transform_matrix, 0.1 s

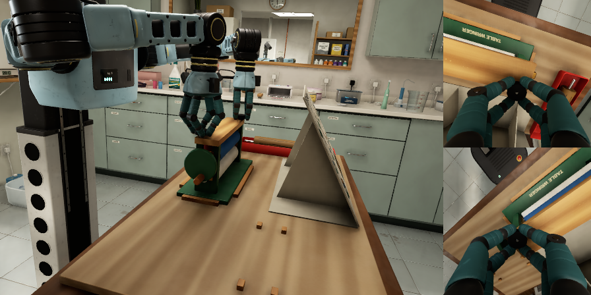R 437 -130 181, 0 1 -100, 59 80 0, 3, tips 19 -9 130, 19 10 130, -19 10 130, -19 -10 130. L 476 131 180, 0 1 -100, -28 96 0, 6, tips 19 11 130, 19 -11 130, -19 -11 130, -19 9 130. Base. Camera 666 -779 340, -25 93 -28, 96 28 6
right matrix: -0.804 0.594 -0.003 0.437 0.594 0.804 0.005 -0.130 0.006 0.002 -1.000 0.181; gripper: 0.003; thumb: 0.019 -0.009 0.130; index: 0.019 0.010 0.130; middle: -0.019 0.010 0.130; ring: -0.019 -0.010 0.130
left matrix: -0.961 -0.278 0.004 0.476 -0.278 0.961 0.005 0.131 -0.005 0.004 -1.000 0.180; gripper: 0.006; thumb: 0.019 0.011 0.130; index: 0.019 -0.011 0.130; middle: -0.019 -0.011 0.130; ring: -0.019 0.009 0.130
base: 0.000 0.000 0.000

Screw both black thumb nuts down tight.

right matrix: -0.803 0.596 -0.002 0.436 0.596 0.803 0.005 -0.130 0.005 0.003 -1.000 0.182; gripper: 0.000; thumb: 0.019 -0.004 0.129; index: 0.019 0.002 0.127; middle: -0.019 0.001 0.127; ring: -0.019 -0.001 0.127
left matrix: -0.961 -0.277 0.005 0.475 -0.277 0.961 0.005 0.131 -0.006 0.003 -1.000 0.182; gripper: 0.000; thumb: 0.019 0.005 0.128; index: 0.019 -0.004 0.127; middle: -0.019 -0.004 0.127; ring: -0.019 0.003 0.127
